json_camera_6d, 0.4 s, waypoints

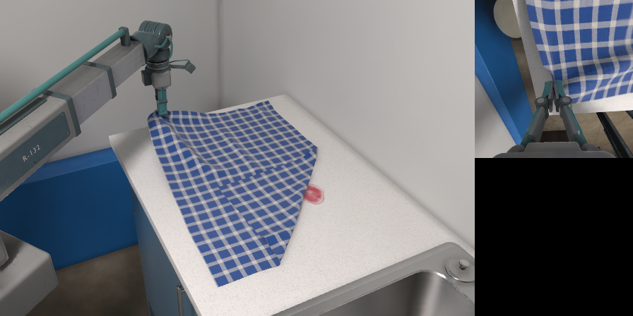R -221 -144 1470, -1 82 58, 40 53 -75, 2. Base. Camera 1726, 1 -82 -58
{"arm": {"position": [-0.221, -0.144, 1.470], "rotation": [0.919, -0.223, 0.327, 0.395, 0.533, -0.748], "gripper": 0.002}, "base": [0.000, 0.000, 0.000]}

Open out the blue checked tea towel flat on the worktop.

{"arm": {"position": [-0.221, -0.136, 1.473], "rotation": [0.918, -0.219, 0.330, 0.391, 0.632, -0.669], "gripper": 0.000}, "base": [0.000, 0.000, 0.000]}
